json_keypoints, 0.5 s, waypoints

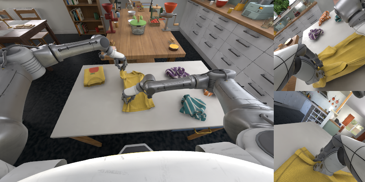R 476 38 825, -3 26 -97, -11 96 26, 0, tips 16 39 135, 26 52 135, 6 54 136, -11 51 132. L 701 63 949, -1 0 -100, -14 99 0, 0, tips 18 -46 132, 26 -61 135, 6 -60 135, -11 -55 132. Base. Camera 131 -6 1412, 60 -5 -80, -9 -100 0
{"right": {"points": [479.9, 7.3, 941.0, 477.6, 28.5, 822.5, 475.4, 47.7, 827.7], "thumb": [16.5, 38.7, 135.2], "index": [26.1, 51.6, 134.9], "middle": [6.0, 53.9, 135.9], "ring": [-11.1, 51.0, 131.7]}, "left": {"points": [702.2, 62.2, 1069.2, 699.7, 72.4, 949.3, 702.6, 52.6, 949.2], "thumb": [18.0, -46.4, 132.2], "index": [25.6, -61.3, 135.1], "middle": [5.8, -59.8, 134.6], "ring": [-11.4, -55.5, 131.7]}, "base": [0.0, 0.0, 0.000]}

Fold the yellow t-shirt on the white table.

{"right": {"points": [479.5, -10.1, 967.5, 476.5, 17.6, 850.4, 474.4, 36.5, 856.6], "thumb": [19.1, 61.5, 126.8], "index": [22.3, 40.7, 129.9], "middle": [5.9, 46.1, 131.8], "ring": [-11.1, 51.7, 131.6]}, "left": {"points": [705.4, 20.0, 1066.4, 702.5, 43.9, 948.4, 705.4, 24.3, 946.0], "thumb": [19.0, -58.1, 128.1], "index": [23.6, -51.2, 131.2], "middle": [5.8, -56.4, 133.4], "ring": [-11.4, -55.4, 131.7]}, "base": [0.2, 0.0, 0.000]}
